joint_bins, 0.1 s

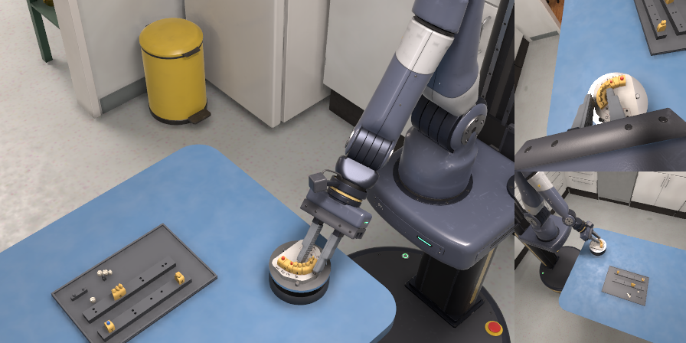R joints 0 18 132 -32 -15 -157, 435 30 76, 68 13 -72, 19 -98 0, 25. Torso joints 513. Base. Camera 985 540 1061, -45 -54 -72, -77 64 0

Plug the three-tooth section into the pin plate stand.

128 124 127 115 132 141 57 128 128 128 128
